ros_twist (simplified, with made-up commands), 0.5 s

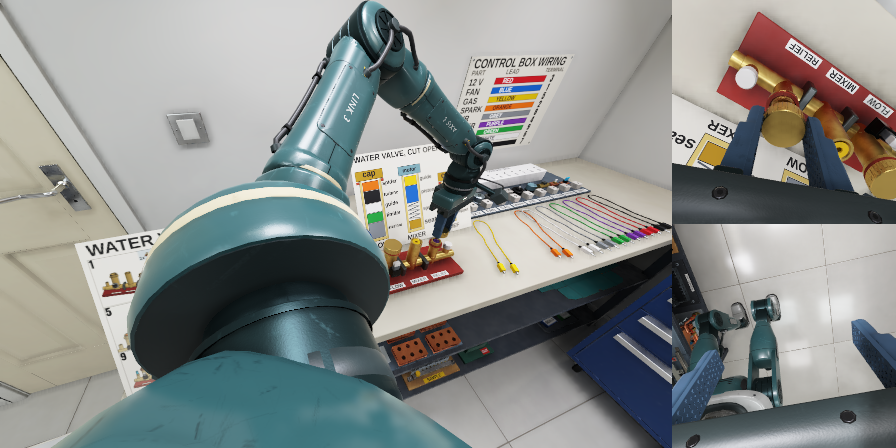R 308 -280 368, 0 0 -100, 0 -100 0, 110. L 473 440 140, 0 -1 -100, -95 -32 1, 34. Base. Head 71 38. Camera 57 81 532, 26 74 -62, 95 -33 0

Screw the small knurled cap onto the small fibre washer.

right_twist: {linear: {x: 0.000, y: 0.000, z: 0.000}, angular: {x: 0.00, y: 0.00, z: 0.00}}
right_gripper: {position: 0.110}
left_twist: {linear: {x: -0.001, y: 0.005, z: -0.043}, angular: {x: 0.00, y: 0.00, z: 0.00}}
left_gripper: {position: 0.025}
cmd_vel: {linear: {x: 0.000, y: 0.000}, angular: {z: 0.000}}
head: {pan: 0.00, tilt: 0.00}
